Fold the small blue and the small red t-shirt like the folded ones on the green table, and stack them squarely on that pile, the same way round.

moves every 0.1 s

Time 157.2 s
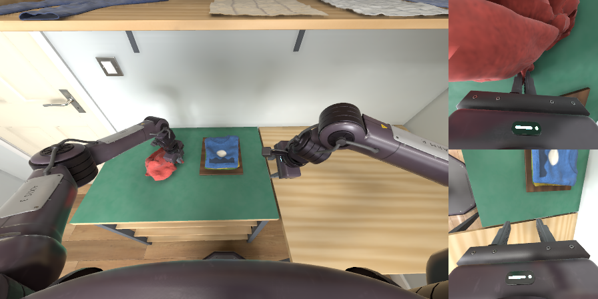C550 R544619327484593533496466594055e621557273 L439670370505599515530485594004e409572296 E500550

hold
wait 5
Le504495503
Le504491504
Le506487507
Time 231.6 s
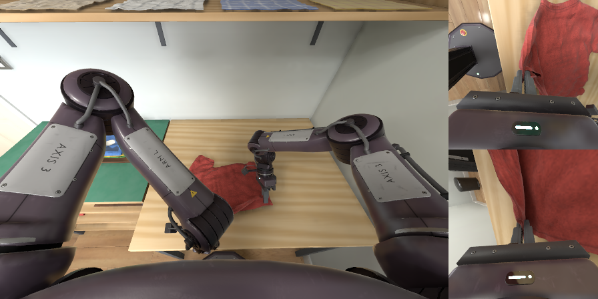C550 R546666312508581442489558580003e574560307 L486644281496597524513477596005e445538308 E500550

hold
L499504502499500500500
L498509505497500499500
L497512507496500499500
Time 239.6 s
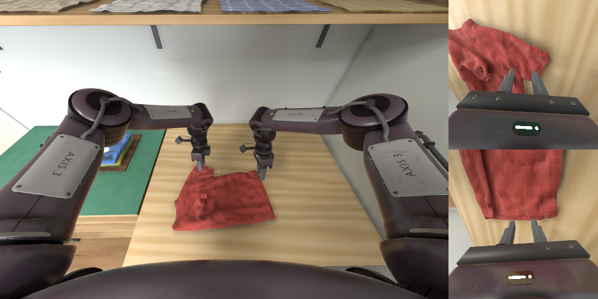C551 R543655337505594466487535593034e574548304 L472654349498598479513521597037e438547305 E500550

hold
hold
hold
hold
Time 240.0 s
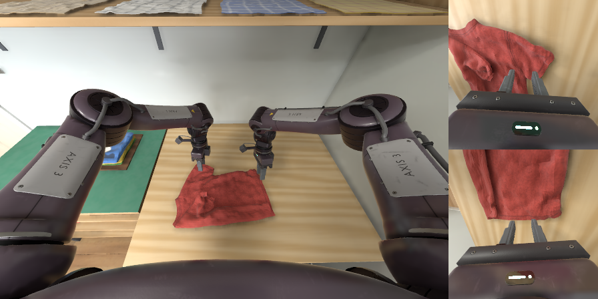C550 R543654338504594466487534593034e573549308 L472653351498598480513520597037e438547309 E500550

hold
hold
hold
hold
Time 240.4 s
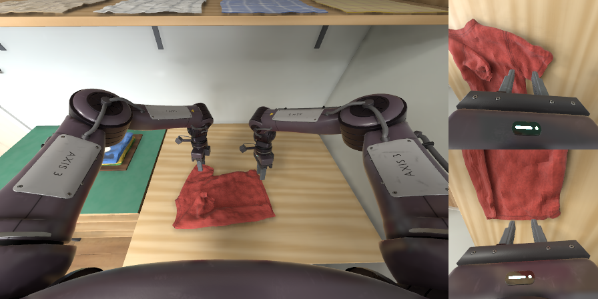C550 R543654338505594466487534593034e574549307 L472654350498598480513520597037e438547308 E500550

R499501502502500500500 L499501502501502500500
R497502506504500501500 L499503505503504499500
R496503508506500501500 L498503506504506499500e499509500
R496503509508500501500 L497503508504508499500e500513500
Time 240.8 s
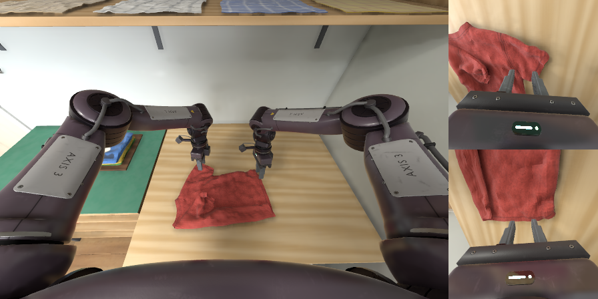C550 R542655340504596471487529595034e575549306 L472655352498599483518517597037e437548308 E500550

R495503511509500501500 L497505509505509499500
R494503513510500501500 L497505510506509498500
R494503514510500501500 L497504511506510498500
R494504513510500501500 L497505511506510498500e499508500
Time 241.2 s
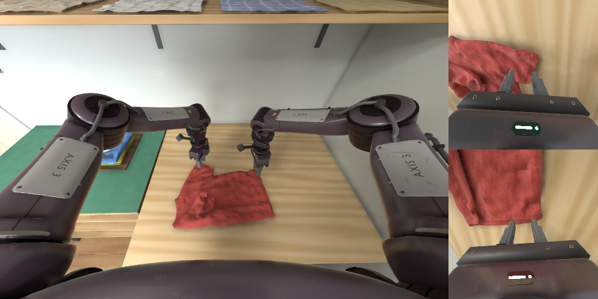C550 R539656347502599485486515598034e577548306 L471656357499600491532509594037e436549308 E500550

R494504512509500501500 L497505511506509499500e499510500
R495504510508500501500 L497505509505507499497
R496503508507500501500 L498503507504506499500
R497500507506500501500 L498500505503505499500
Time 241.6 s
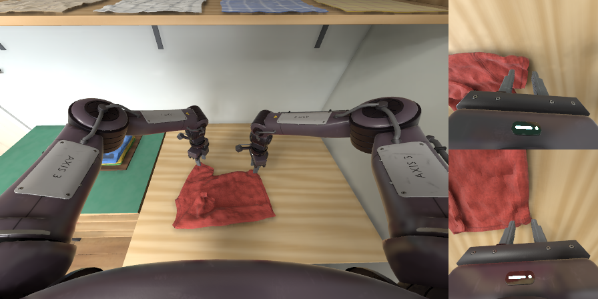C550 R537659352501600498486502599034e579549305 L470659362500600499543501590034e434552308 E500550

L499501502
R499499500 L500500499501501500500
R499499499
hold
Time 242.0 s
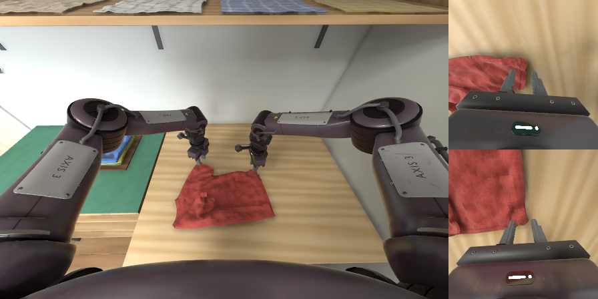C550 R537659353500600500486500599034e579549305 L470660363500600500546500589034e434552308 E500550

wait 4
R500499500
hold
hold
hold
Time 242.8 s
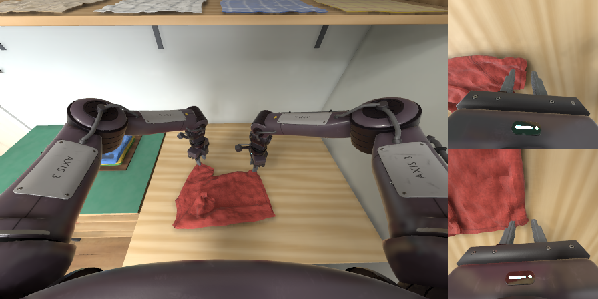C550 R537659353500600500486500599034e579550305 L470660363500600500546500589034e434552308 E500550

R500501497 L499501497
R499504495 L498503496
R499506494 L497506494
R498508494 L497507493
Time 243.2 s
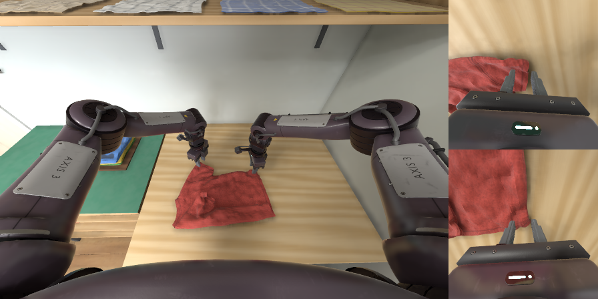C550 R536661352500600500486500599034e579551305 L469661362500600500546500589034e433553307 E500550

R498510495 L497509494
R499511495 L497510495
R500511497 L498511496e503514500
R500511499 L499511498e504515499
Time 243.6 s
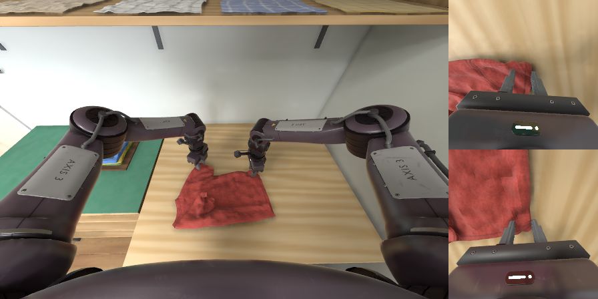C550 R536666351500600500486500599034e579554306 L468667360500600500546500589034e432556307 E500550

R500511499 L499510498e506513500
R500510499 L500509499
R500508499 L500507499
R500506498 L500505498
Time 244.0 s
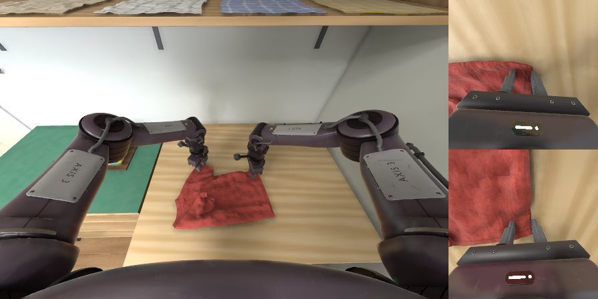C550 R536671351500600500486500599034e577557306 L468671360500600500546500589034e433560307 E500550

hold
L499502498
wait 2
R500502498500500500493 L499502498500500500494
R500502497500500500490 L499502497500500500490
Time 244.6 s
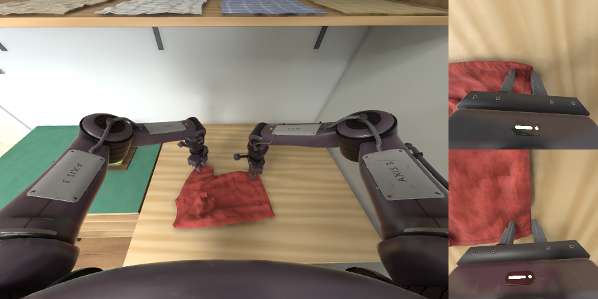C550 R536671351500600500486500599034e577557306 L468671361500600501546499589034e433560307 E500550

R500502496 L498502496
R501502495 L498502495499500500490
R501502496500501500490 L498502496499500500492
R501502497500501500490 L498502496500500500490
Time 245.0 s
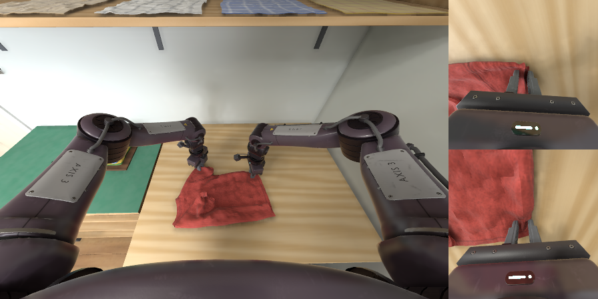C550 R536671350500600500487500599020e577557306 L468671360500600500546500589017e433560307 E500550

R501502497 L498502495
R501502496501500500493 L498502495500500500493
R501502495501500500493 L498502494499500500493
R501502494 L498502494
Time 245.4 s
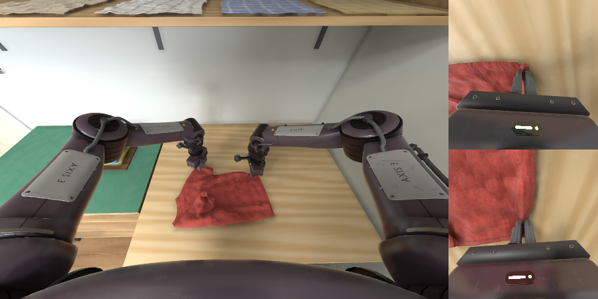C550 R536671349500600500487500599006e579557306 L467671359500600501546499589005e431560307 E500550

R501502494 L497502494
R501502495
L498502496
hold
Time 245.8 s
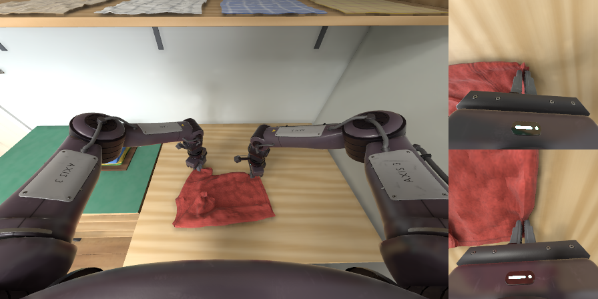C550 R536671348500600501487499599006e580557305 L467671358501600500546499589005e430560307 E500550

hold
R501501497500500500500 L499498496501498501500
R501500496501500500500 L500494495501496501500
R501499496502500500500 L500490495502495500500
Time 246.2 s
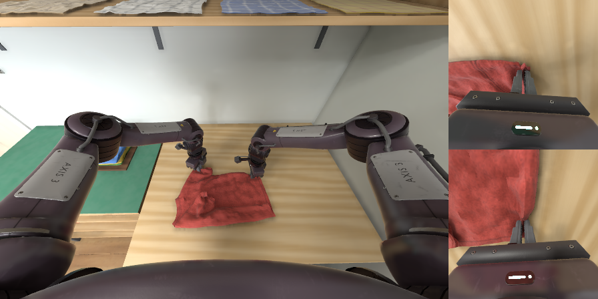C550 R536671347500600502487498599005e581556305 L467669356500600502542499591005e428559306 E500550

R501497497503500500495 L500487495502495500500
R500496497504500501500 L500485493502494500500
R500495497504500501500 L501485492503494500500
R500495496504500501500 L501484491503493500500
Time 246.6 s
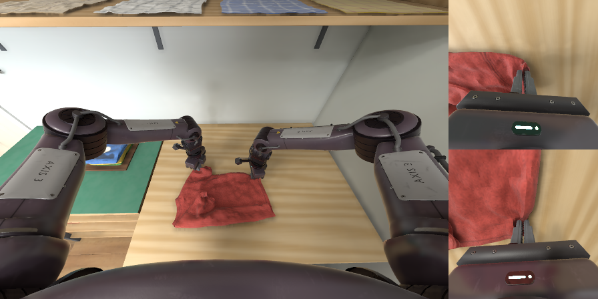C550 R536669346499600507487493599004e584555304 L467664354500600505535495593005e423555305 E500550

R501495496504500500500 L501484490503493500500
R500495496504500500500e507503497 L501484488503492500500
R500494496504500501500e511503495 L502484486503492500500e492491499
R501494495505500501500 L502484484503492500500
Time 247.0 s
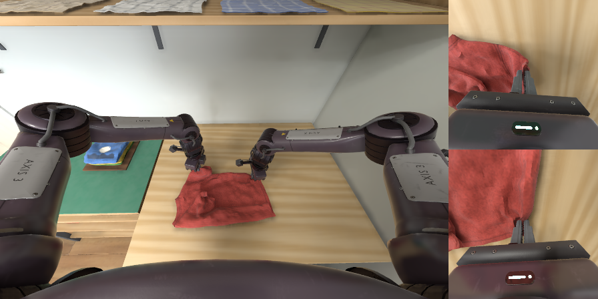C550 R537667345498599514487486598004e589555302 L468656349498599511523490597005e417551303 E500550

R502494495505500500500 L502483483503491501500
R502495494505500500500 L502485481503491501500
R501495494505500501500 L502486480504491500500
R501495494505500501500 L503487478504490500500
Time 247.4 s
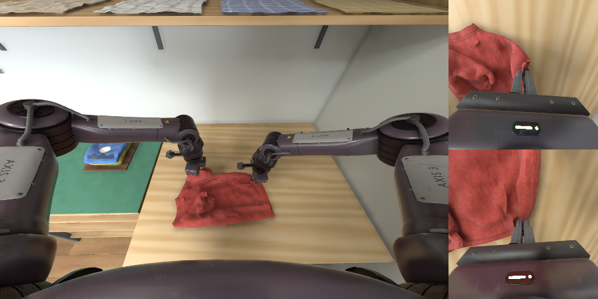C550 R537665343497598521487479597004e593554300 L469649341496599516509484598005e412548301 E500550

R501495493506500501500 L503489477504490500500
R502496493506500501500 L503491476504490500500
R502496492505500501500 L503493475503490500500
R501497493505500500500 L503495475503490501500
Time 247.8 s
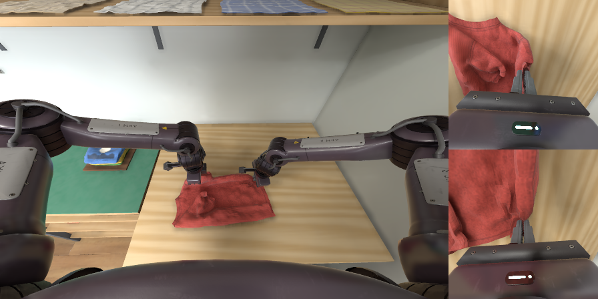C550 R538663340496596529488471595003e598553297 L470646331493598521493479598005e410547300 E500550

R501497493506500500500 L503497475504490501500e507497503
R501498493506500501500 L503500476504490500500e509495504
R501498493505500501500 L503501477504490500500e512492505
R501499493505500501500 L503504477504491500500e514497506
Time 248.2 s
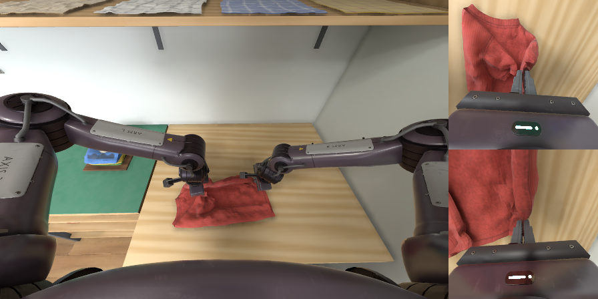C550 R538662338495593537488463592003e601553295 L472646321489596526479472594005e414545302 E500550

R501500493505500501500e509507493 L503506479503491501500e518499507
R501500494506500501500e510510492 L502508480503491501500e520497508
R501500495505500500500e508509493 L502509482504491500500e521500506
R501501495505500500500 L502510484503491500500
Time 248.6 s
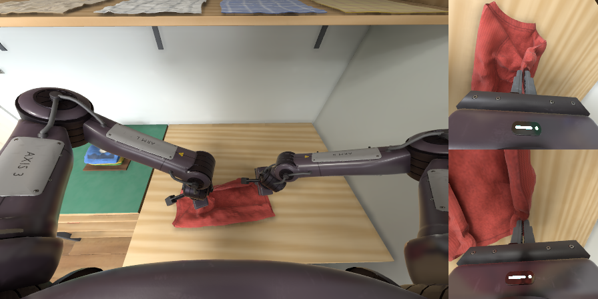C550 R539663335494590544488456589003e605556292 L473650312485594529467467588005e422545305 E500550

R500501495505500501500 L501510486503491500500e518504505
R500501496505500501500 L501511488503492500500e522500505
R500501496504500500500 L501511489503493500500e522504505
R500501496504500500500 L501511491503493500500
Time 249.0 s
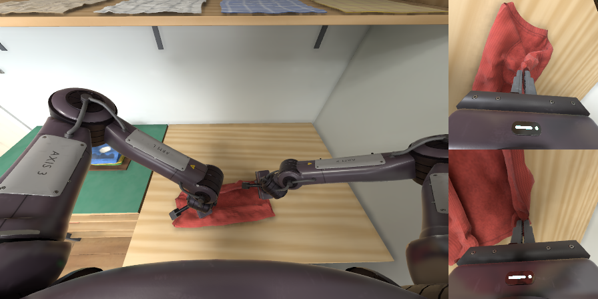C550 R539663334494586550489450586003e607558290 L474655308481593531456463582005e431546308 E500550

R500502498504500501500e504506495 L500511492503493500500
R500502498503500501500e506510492 L500511493502494500500
R500501498503500500500e505509494 L500510494502495500500
R499501499503499500500e503508495 L499509496502495500500
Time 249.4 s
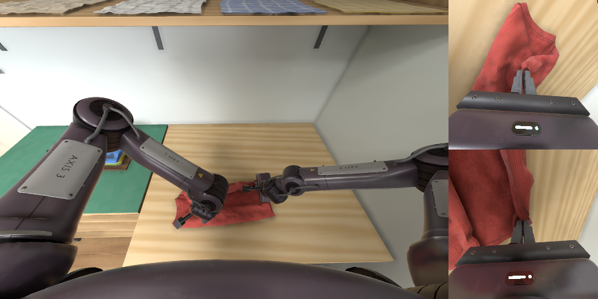C550 R539665333493584554489446583003e609561287 L474660305478592533449460577005e437551309 E500550

R499501499503499500500e503507495 L499508496502496500500
R499500499502500500500 L500504498
R499500498 L500501499501499500500
hold
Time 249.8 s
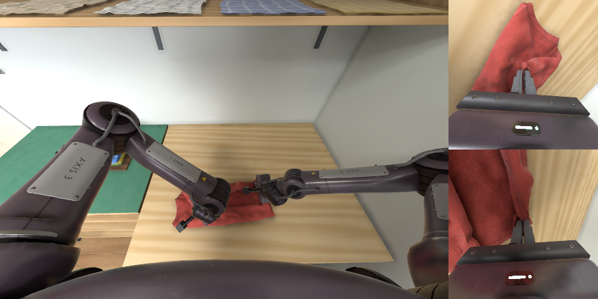C550 R539665333493583556489444582003e610563286 L474662305477591534447459574005e439554309 E500550

hold
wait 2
R499499500
R498499500 L498499500
hold
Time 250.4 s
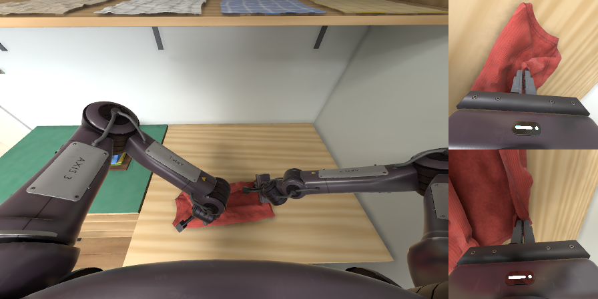C550 R539665333492583555489444582003e610563286 L474662305477591534447459574005e439554309 E500550

L499500499
hold
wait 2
R500497497
R500496494 L500499497
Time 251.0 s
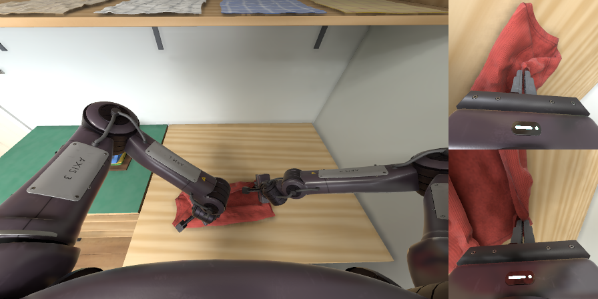C550 R539665333492583555489444582003e610563286 L474662305477591534447459574005e439554309 E500550

R501495492 L500499496
R502495491 L500500495
R502497490 L500500495e503498501
R501499489 L500499495e506494501
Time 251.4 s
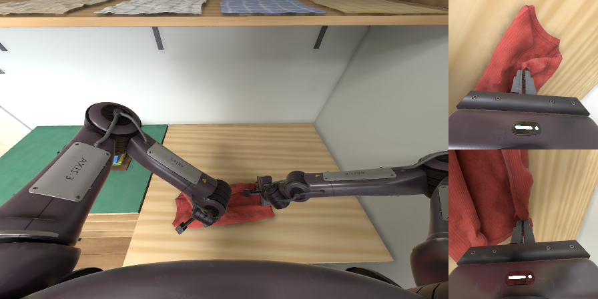C550 R540663329493583555489444582003e612562284 L474662304477591534447459574005e440554309 E500550

R502500490 L500499496e507494500
R502501490e505505493 L500500496e507494500
R501502492e505508492 L500500496
R501503493e504506494 L500499496
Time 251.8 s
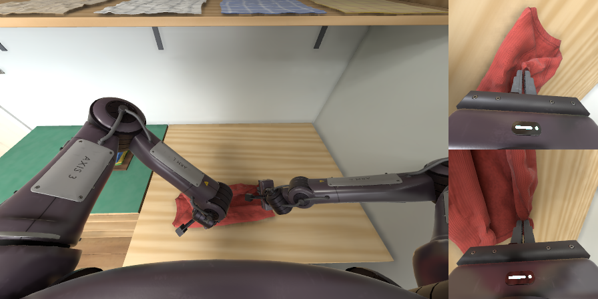C550 R541664326493583555489444582003e614564281 L474662302477591534447459574005e443552309 E500550

hold
hold
hold
hold
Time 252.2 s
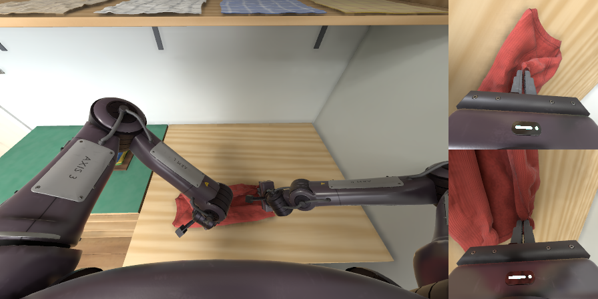C550 R541665325492583555489444582003e615564280 L474662302477591534447459574005e443552309 E500550

R499500502 L499500500
R498501505 L499501501
R498501506 L499502502
R499501505500500500510 L498501502500500500505
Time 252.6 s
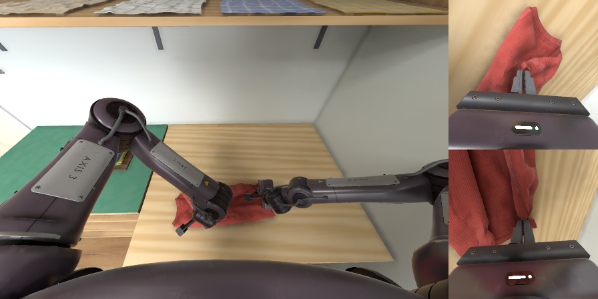C550 R541665327493583555489444582003e614565281 L474662303477591534447459574005e443552309 E500550

R499500502500500500506 L499500500
R499498499500500500512 L500499498500501500512
L500498497500502500500
R500498498501500500518 L500498497500502500520
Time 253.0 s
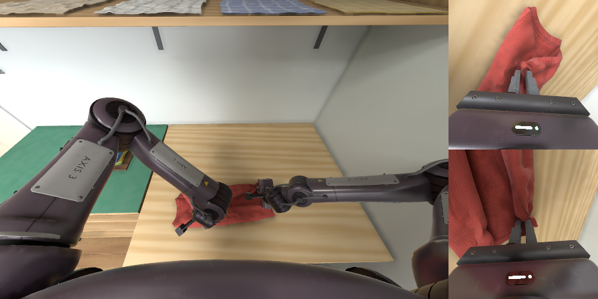C550 R541665328492583555489444582009e614565281 L474662303477591534448459575013e443552309 E500550

L500499497500502500500
R499498498500500500522 L500499497500502500508
L500499497500502500500
R499498498 L501499497500502500500
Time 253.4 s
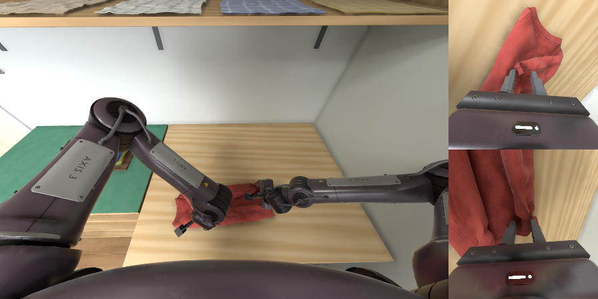C550 R541665327492583555489444582031e614564281 L475662302478591534450459577033e443552309 E500550

R500498494 L502499494500503500500
R501498490 L504498490499504500500
R501499489 L505498488498505499500
R500499489500500500503 L505499488498505499504
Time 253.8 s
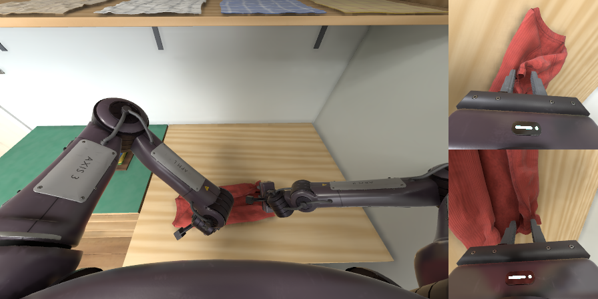C550 R541664323492583555489444582031e615564279 L477661298481592534456461581033e444552309 E500550

R500498489 L504499489499505500500
R500497489499500500500 L504498489498506500500
R500493492495500499500 L505493492496507498500
R501487494491500498500 L505487495494508497500
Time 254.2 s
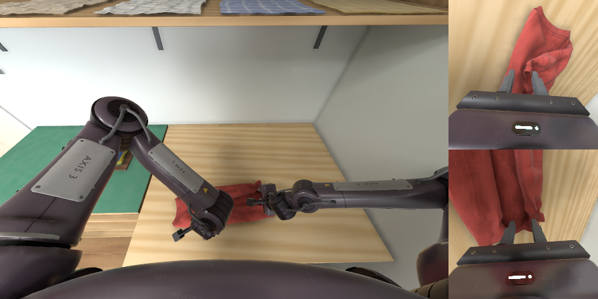C550 R541663320492585553489447584034e616564278 L479660294484593532462464585037e444551309 E500550

R502484495489500498500 L504484497493509497500e479481499
R502484495489500498500 L503484498493509497500e479481498
R502483495489500498500e496493508 L504484497492509497500
R502483495489500498500 L504484496492509497500
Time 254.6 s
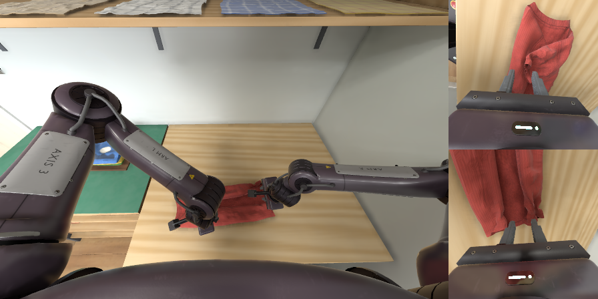C550 R543655318495593536487463592034e616561280 L482652293493597521475478594037e435544308 E500550

R502484495488500498500 L505484497493509497500
R502484496489501498500 L504485497493508497500
R501490497493501499500 L502491498496505498500
hold
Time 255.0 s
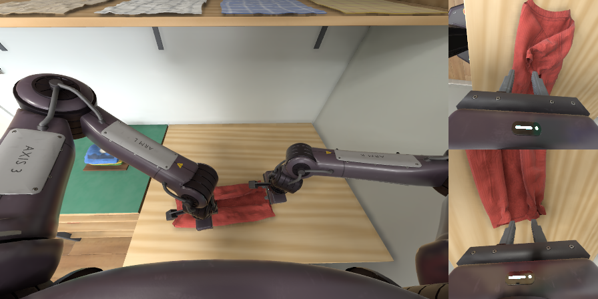C550 R544650316497597524488476596034e614558282 L483648293498599514484486598037e427539306 E500550

hold
L500500498500500500500
hold
B499501497
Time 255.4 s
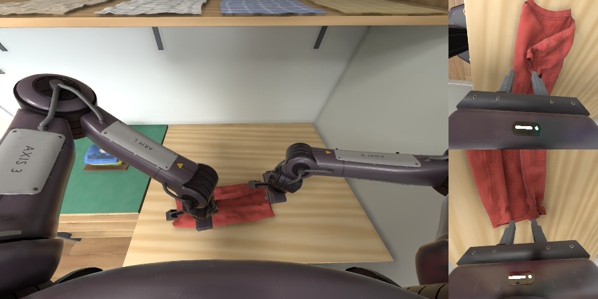C550 R544650317497597524488476596034e614558283 L483648292498599514484486598037e427539306 E500550

B496504488
B492508474
B488512460
R499498497 B485515449
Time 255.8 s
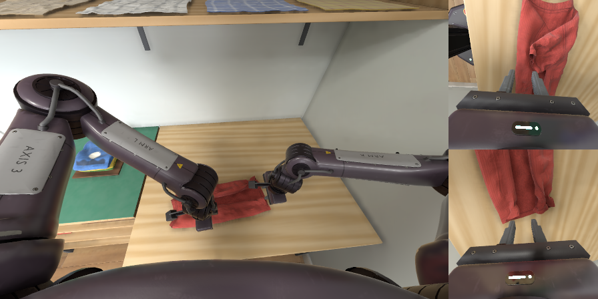C550 R544650316497597524487476596034e613558285 L483648292498599514484486598037e426539305 E500550

B483518441
B481521434
B479522428
B479523427
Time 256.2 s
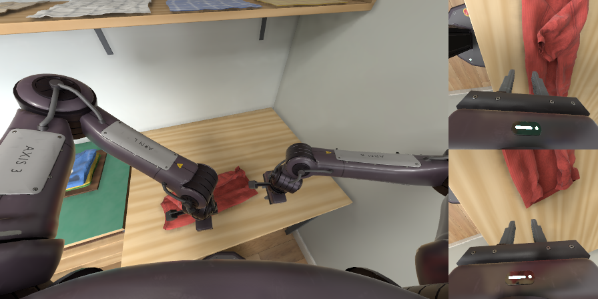C550 R544650316497597524487476596034e613558287 L483648292498599514484486598037e426539305 E500550

L499499499 B479523428
B480521431
B482519437
B485517446
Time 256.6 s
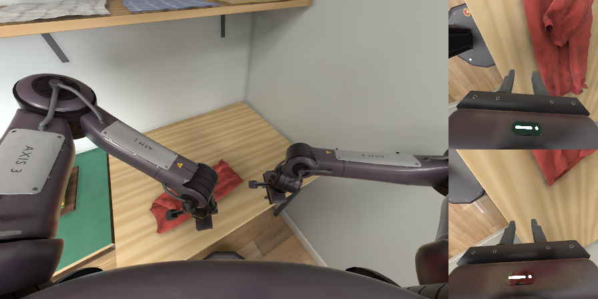C550 R544650317497597524487476596034e613558286 L483647293498599514484486598037e426539306 E500550

B487513456
B491509467
B495506481
hold
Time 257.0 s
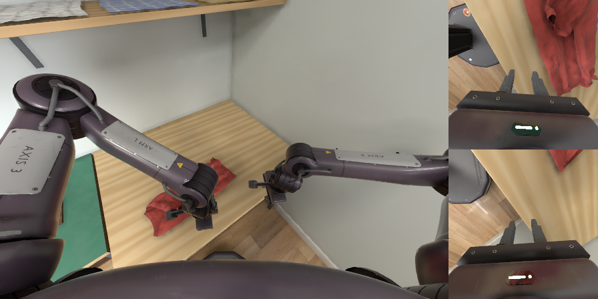C550 R544650317497597524487476596034e614558284 L483648293498599514484486598037e427539307 E500550

hold
hold
hold
hold
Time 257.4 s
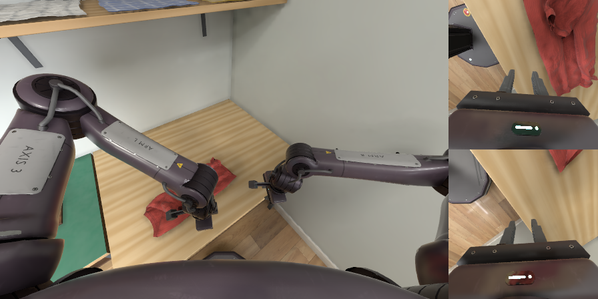C550 R544650316497597524487476596034e614558282 L483648292498599514484486598037e427539306 E500550

hold
hold
hold
R497498501500502501500 L499499507500503500500
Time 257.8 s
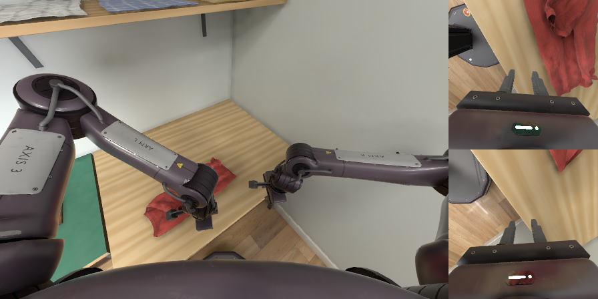C550 R544650317497597524488476596034e614558283 L483648293498599514484486598037e427539306 E500550

R495497502499505502503 L498497515499505501500
R493497504499507503500 L497496521499507502500
R492497505499508504500 L497496526499509502500
R490497507498509505500 L498497530499510502500
